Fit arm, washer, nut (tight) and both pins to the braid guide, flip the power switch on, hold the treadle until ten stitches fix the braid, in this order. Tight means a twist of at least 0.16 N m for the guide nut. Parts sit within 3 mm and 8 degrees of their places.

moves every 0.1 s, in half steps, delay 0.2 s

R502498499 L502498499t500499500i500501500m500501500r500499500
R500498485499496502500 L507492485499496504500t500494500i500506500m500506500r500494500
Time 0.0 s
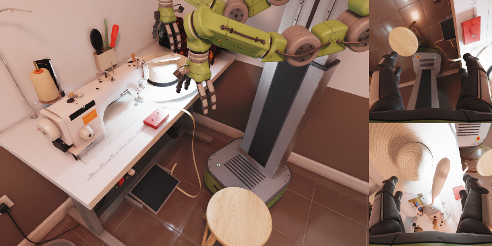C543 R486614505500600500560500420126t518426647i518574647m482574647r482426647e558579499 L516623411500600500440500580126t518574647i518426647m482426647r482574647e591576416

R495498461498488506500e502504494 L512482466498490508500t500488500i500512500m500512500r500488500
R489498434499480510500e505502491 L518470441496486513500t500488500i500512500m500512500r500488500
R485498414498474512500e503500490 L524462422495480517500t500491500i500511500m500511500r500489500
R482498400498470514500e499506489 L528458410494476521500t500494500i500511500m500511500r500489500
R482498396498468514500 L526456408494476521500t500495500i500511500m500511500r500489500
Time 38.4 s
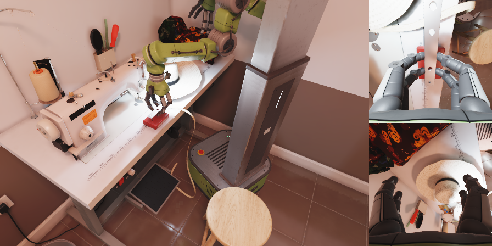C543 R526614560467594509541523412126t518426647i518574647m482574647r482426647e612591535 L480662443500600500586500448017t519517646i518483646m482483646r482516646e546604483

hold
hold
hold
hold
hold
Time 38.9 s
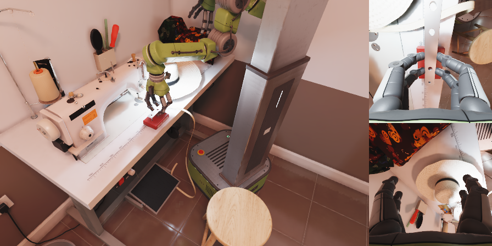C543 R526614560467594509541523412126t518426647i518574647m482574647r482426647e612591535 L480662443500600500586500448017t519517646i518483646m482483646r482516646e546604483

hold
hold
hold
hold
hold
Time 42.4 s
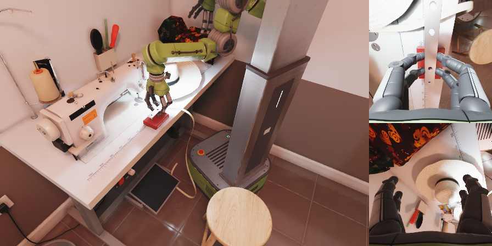C543 R526614560467594509541523412126t518426647i518574647m482574647r482426647e612591535 L480662443500600500586500448017t519517646i518483646m482483646r482516646e546604483

hold
hold
L502502501
hold
L502504501
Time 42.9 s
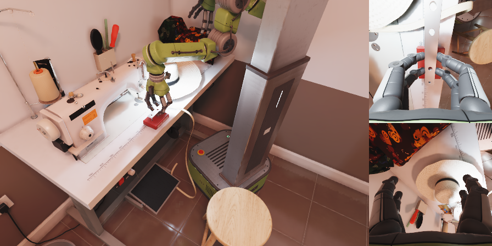C543 R526614560467594509541523412126t518426647i518574647m482574647r482426647e612591535 L480662443500600500586500448017t519517646i518483646m482483646r482516646e546604483

L502504501500498500500
hold
hold
hold
hold
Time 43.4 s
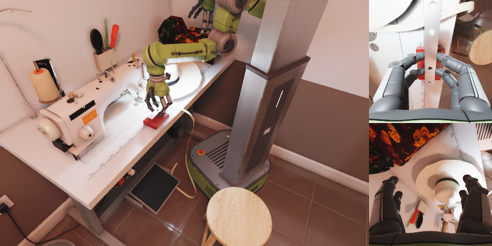C543 R526614560467594509541523412126t518426647i518574647m482574647r482426647e612591535 L480663443500600500586500449017t519517646i518483646m482483646r482516646e546604483

L502500501
L502504501
L502506501
L500504500
L500506500
L502508501
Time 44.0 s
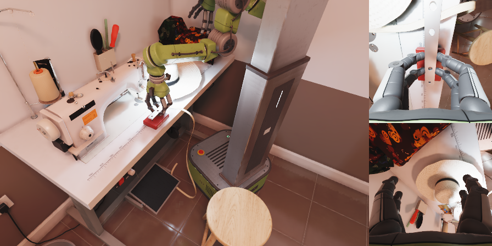C543 R526614560467594509541523412126t518426647i518574647m482574647r482426647e612591535 L480664443500600500586500449017t519517646i518483646m482483646r482516646e546604483

L502510501
L501508498
L500504500
L502500501
hold
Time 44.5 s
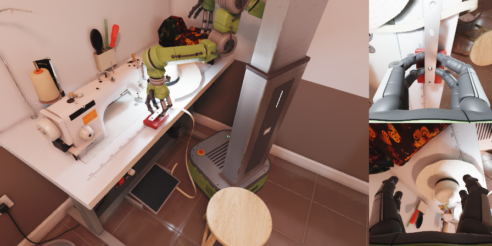C543 R526614560467594509541523412126t518426647i518574647m482574647r482426647e612591535 L480666443500600500586500449017t519517646i518483646m482483646r482516646e546604483

hold
hold
hold
Lt500487495i500519492m500519493r500482493
Lt500499500i500502500m500502500r500498500
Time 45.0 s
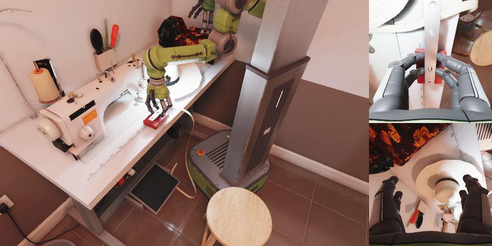C543 R526614560467594509541523412126t518426647i518574647m482574647r482426647e612591535 L480666443500600500586500449017t519517646i518483646m482483646r482516646e546604483

Lt500501500i500499500m500499500r500501500
Lt500502500i500499500m500499500r500501500
Lt500502499i500499499m500499499r500501499
Lt500502499i500498499m500498499r500502499
Lt500503499i500497499m500497499r500503499
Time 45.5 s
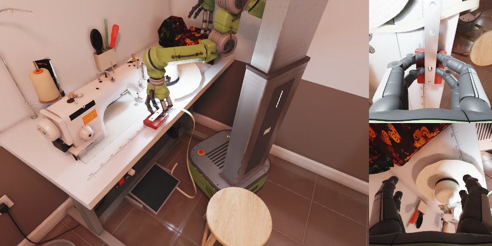C543 R526614560467594509541523412126t518426647i518574647m482574647r482426647e612591535 L480666443500600500586500449022t519519646i518481647m482480647r482519647e546604483

Lt500501500i500497500
L500488500t500501501i500497501m500498501r500503501
L500464500t500501501m500498501
L498440499499500502500t500502501r500502501
L490422499498500506500i500499500
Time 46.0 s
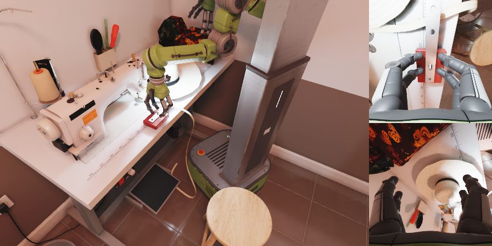C543 R526614560467594509541523412126t518426647i518574647m482574647r482426647e612591535 L480664443500600500586500449028t519522646i518478646m482477646r482522646e546604483

L482410499495500509500
L477402499495500511500
L475396499494500513500
L473396500494500513500
L470400501494500513500
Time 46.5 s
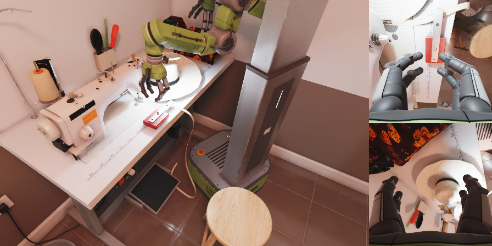C543 R526614560467594509541523412126t518426647i518574647m482574647r482426647e612591535 L476641443492600496586505449031t519523646i518476647m482476646r482523647e545602482

L467402507494502513500
L458408514496502513500
L443418529498500512500
L433438542501500509500
L423460552504500507500
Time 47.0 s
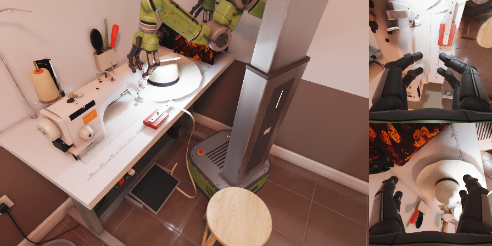C543 R526614560467594509541523412126t518426647i518574647m482574647r482426647e612591535 L465615445480598491584512448031t519523646i518476647m482476646r482523647e538596478

L419478559506502506500
L419490565507502504500
L419498567507502504500
L419500567506500506500
L418506563506500506500
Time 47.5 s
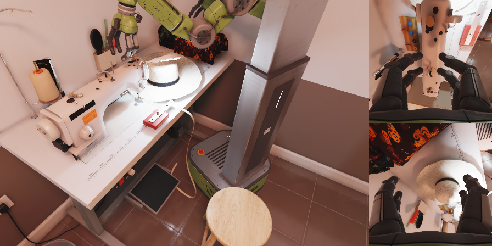C543 R526614560467594509541523412126t518426647i518574647m482574647r482426647e612591535 L443607461476597495583518448031t519523646i518476647m482476646r482523647e522591474

L418518556508502507500
L419536544508502502500
L426558523505502491500
L438578504503500484500
L454590486501500482500
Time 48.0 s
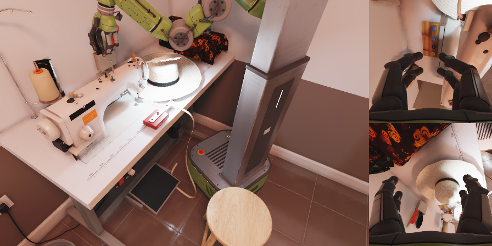C543 R526614560467594509541523412126t518426647i518574647m482574647r482426647e612591535 L421613476474597500583522448031t519523646i518476647m482476646r482523647e503595476

L465594470500500481500
L471598464500500481500
L475598465499500483500
L480596469500500485500
L487584475501500490500
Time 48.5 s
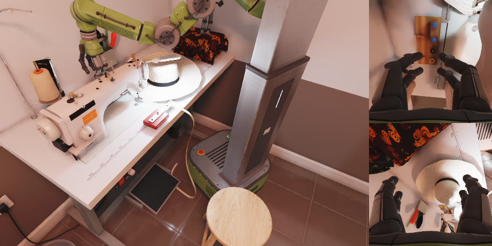C543 R526614560467594509541523412126t518426647i518574647m482574647r482426647e612591535 L409638471494600500585505448031t519523646i518476647m482476646r482523647e490593475

L496566486
L502544494
L505520497
hold
hold
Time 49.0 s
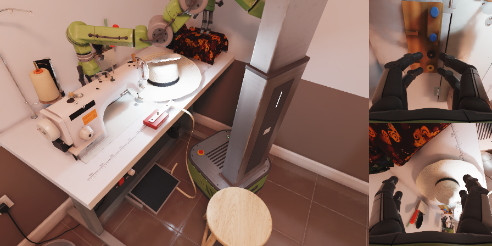C543 R525614560467594509541523412126t518426647i518574647m482574647r482426647e612591535 L407656467501600500586500448031t519523646i518476647m482476646r482523647e483590473

hold
hold
hold
hold
L502496499
hold
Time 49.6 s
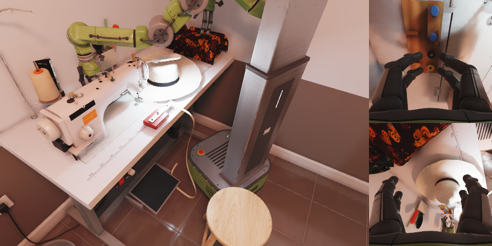C543 R525614560467594509541523412126t518426647i518574647m482574647r482426647e612591535 L407656467500600500586500448031t519523646i518476647m482476646r482523647e484590473

hold
hold
L504520499t500495500i500505500m500505500r500495500
L505542497500502500500
L505552497t500498500i500502500m500502500r500499500
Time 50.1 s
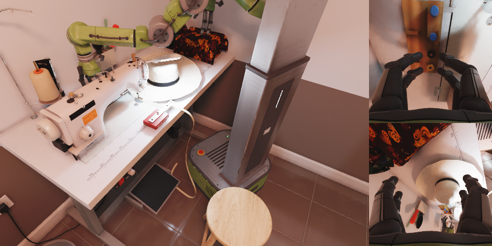C543 R526614560467594509541523412126t518426647i518574647m482574647r482426647e612591535 L406656467500600500586500448031t519523646i518476647m482476646r482523647e484590473

L502548499t500495498i500509497m500509497r500491497
L504540499t500499500i500501500m500501500r500499500
L504526499t500495499i500507498m500507498r500493498
L502512501t500493498i500511497m500510497r500489497
L502502501t500501501i500498501m500498501r500502501
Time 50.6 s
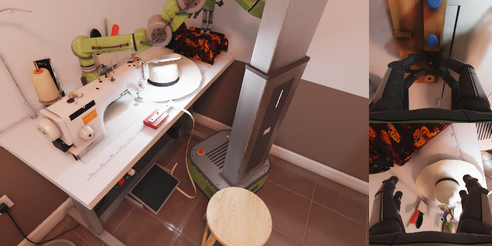C543 R525614560467594509541523412126t518426647i518574647m482574647r482426647e612591535 L407669467501600500585500448018t519517646i518484646m482484645r482516646e482589472

hold
hold
Lt500499501i500501501m500500501r500499501
L502498499t500495500i500505500m500504500r500496500
Lr500495500
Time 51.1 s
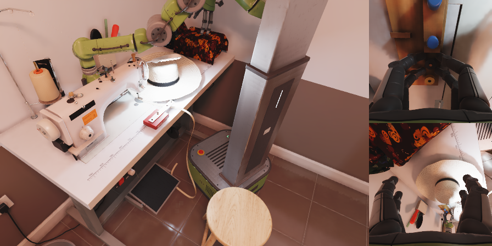C543 R526614560467594509541523412126t518426647i518574647m482574647r482426647e612591535 L407670467500600500585500448019t519517647i518483647m482483646r482517646e482589472

Lt500494500i500505500m500505500r500495500
Lt500495500i500505500m500504500r500495500
Lt500495500i500505500m500504500r500495500
Lt500495500i500505500m500505500r500495500
Lt500495500i500505500r500495500
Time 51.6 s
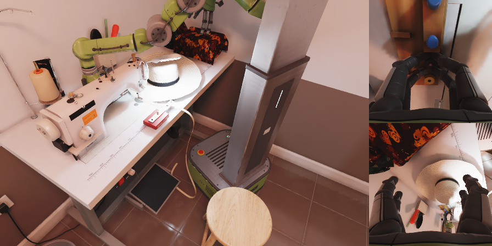C543 R526614560467594509541523412126t518426647i518574647m482574647r482426647e612591535 L407670467500600500585500448004t519510647i518490647m482489646r482510647e482589472

Li500504500m500505500r500496500
Lt500498499i500503499m500501499r500498499
Lt500494497i500509496m500507497r500493497
Lt500490495i500514493m500512494r500488494
L502500499t500489495i500516493m500514494r500486493
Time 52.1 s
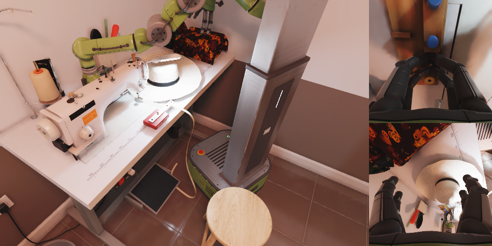C543 R526614560467594509541523412126t518426647i518574647m482574647r482426647e612591535 L407670467500600500585500448000t519506647i518493647m482492647r482506647e482589472

Li500515493
hold
hold
hold
Lr500490495
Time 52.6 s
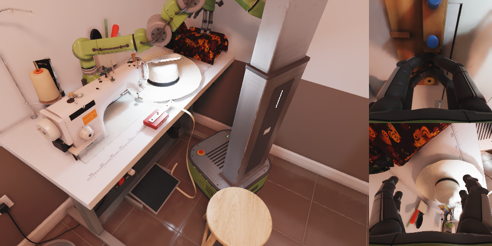C543 R526614560467594509541523412126t518426647i518574647m482574647r482426647e612591535 L407670467500600500585500448000t519503646i518497646m482496645r482502645e482589472

L502494501
L502474501
L504448501
L510426507500500506500
L518412518499500510500
L524402524500500513500
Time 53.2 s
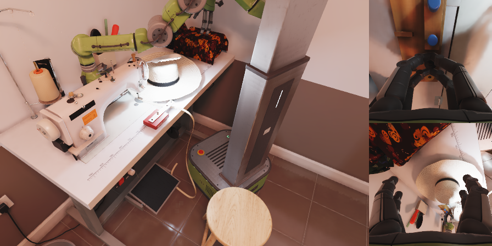C543 R525614560467594509541523412126t518426647i518574647m482574647r482426647e612591535 L407665467500600500585500448000t519503646i518497646m482496645r482503645e483590473

L525396527502500515500
L525396529502500515500
L525398529500500515500
L530398524499500516500
L536398517501500517500
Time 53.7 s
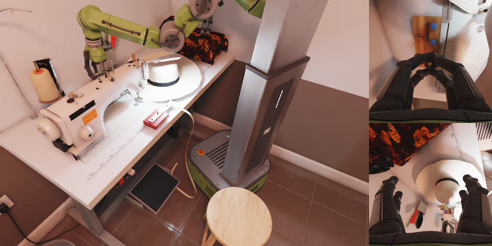C543 R526614560467594509541523412126t518426647i518574647m482574647r482426647e612591535 L412639473487599501584512448000t519503646i518497646m482496645r482502645e495596475

L551406503500500515500
L565418485499500510500
L578442463497500503500
L585466447494500498500
L588484437493498496500
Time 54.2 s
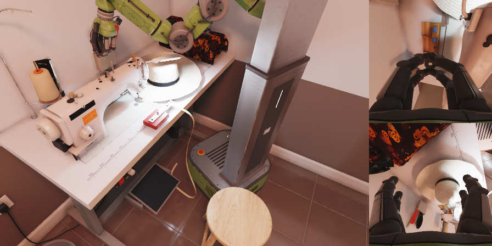C543 R526614560467594509541523412126t518426647i518574647m482574647r482426647e612591535 L423614475472596500582524448000t519503646i518497646m482496645r482503645e505597476

L588496433492498493500
L586500430492500493500
L586504430494500494500
L587514435494498494500
L586530438492498493500
